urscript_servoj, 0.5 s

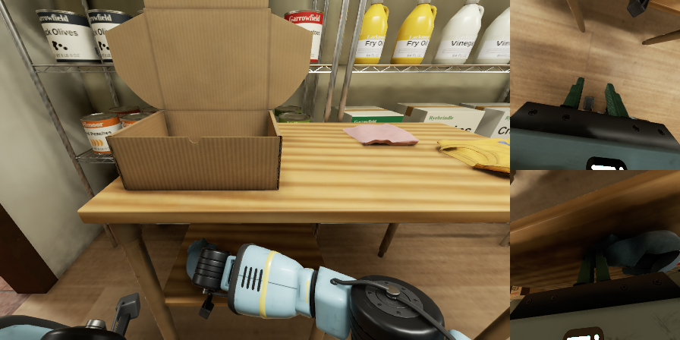R joints 114 -8 -95 57 -140 69 -98, 686 82 467, 55 -3 -84, 6 100 0, 6. L joints 94 39 -61 144 60 -115 88, 399 154 581, 18 0 -98, -1 -100 0, 40. Torso joints 111. Base. Head 0 28. Camera 306 0 1017, 88 0 -47, 0 -100 0
servoj([1.9834, -0.1411, -1.6626, 0.9918, -2.4468, 1.2020, -1.7177]) # right
rq_move(241) # right
servoj([1.6347, 0.6728, -1.0682, 2.5130, 1.0397, -2.0031, 1.5345]) # left
rq_move(163) # left
set_torso([0.111])
set_base([0.000, 0.000, 0.0000])
set_head([0.0014, 0.4907])

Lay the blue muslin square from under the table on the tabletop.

servoj([1.9877, -0.1367, -1.6640, 1.0028, -2.4418, 1.2114, -1.7190]) # right
rq_move(253) # right
set_base([0.000, 0.000, -0.0001])
